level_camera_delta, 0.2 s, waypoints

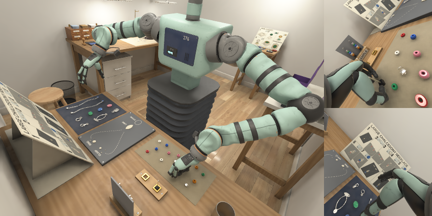R -282 364 701, 0 100 0, -69 0 -72, 81, tips 13 -10 103, 18 89 104, 3 90 105. L 126 575 379, 0 100 0, 89 0 45, 14, tips 15 -21 91, 14 -58 91, 6 -37 63. Base. Camera 582, 6 57 82, 99 -10 0

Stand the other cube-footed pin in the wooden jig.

R500500500t500500500 L500505500500500500499t500500500i500500500m500500500
